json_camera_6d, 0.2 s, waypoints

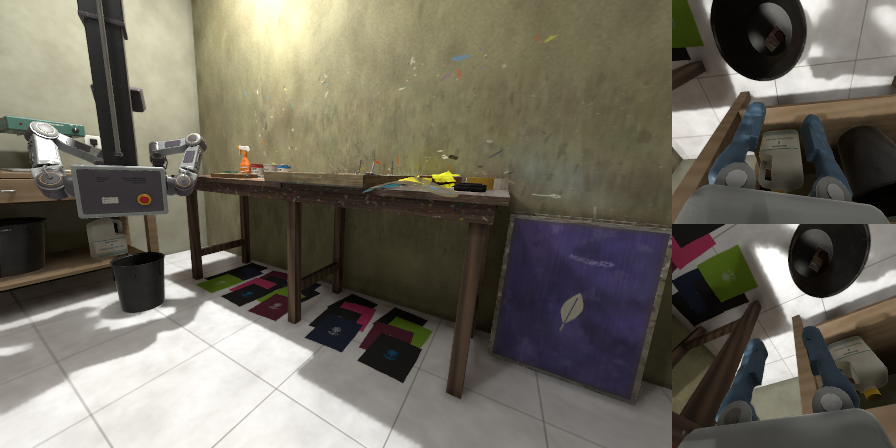R -991 -184 1459, -3 98 20, -67 13 -73, 36. L -1155 -94 1341, -4 98 20, -81 9 -57, 36. Base. Camera 770, 3 -98 -20
{"right": {"position": [-0.991, -0.184, 1.459], "rotation": [0.745, 0.159, -0.648, -0.667, 0.128, -0.734], "gripper": 0.036}, "left": {"position": [-1.155, -0.094, 1.341], "rotation": [0.580, 0.187, -0.793, -0.814, 0.091, -0.574], "gripper": 0.036}, "base": [0.000, 0.000, 0.000]}

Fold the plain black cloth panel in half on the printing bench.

{"right": {"position": [-0.991, -0.185, 1.459], "rotation": [0.743, 0.158, -0.650, -0.668, 0.129, -0.733], "gripper": 0.036}, "left": {"position": [-1.191, -0.144, 1.322], "rotation": [0.414, 0.192, -0.890, -0.910, 0.055, -0.412], "gripper": 0.036}, "base": [0.000, 0.000, 0.000]}
